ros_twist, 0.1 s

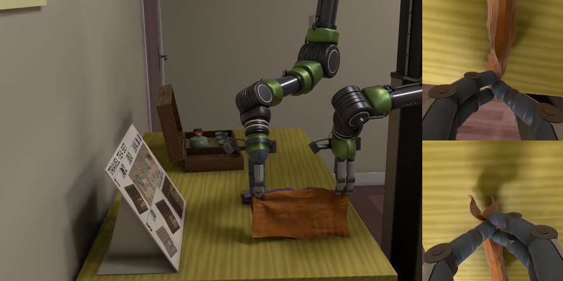R 460 99 127, 0 2 -100, -28 -96 -2, 0, tips 0 -6 146, 12 5 147, -12 5 147. L 257 159 128, 0 2 -100, -28 -96 -2, 0, tips 0 8 145, 12 -4 147, -12 -5 147. Base. Camera 907 1259 619, -26 -92 -27, -96 28 -3

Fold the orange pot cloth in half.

right_twist: {linear: {x: -0.032, y: -0.124, z: -0.112}, angular: {x: 0.35, y: -0.08, z: 0.01}}
right_gripper: {position: 0.000}
right_thumb: {thumb_x: 0.000, thumb_y: 0.000, thumb_z: 0.000}
right_index: {index_x: 0.000, index_y: 0.000, index_z: 0.000}
right_middle: {middle_x: 0.000, middle_y: 0.000, middle_z: 0.000}
left_twist: {linear: {x: -0.027, y: -0.123, z: -0.111}, angular: {x: 0.41, y: -0.15, z: 0.00}}
left_gripper: {position: 0.000}
left_thumb: {thumb_x: 0.000, thumb_y: 0.000, thumb_z: 0.000}
left_index: {index_x: 0.000, index_y: 0.000, index_z: 0.000}
left_middle: {middle_x: 0.000, middle_y: 0.000, middle_z: 0.000}
cmd_vel: {linear: {x: 0.000, y: 0.000}, angular: {z: 0.00}}
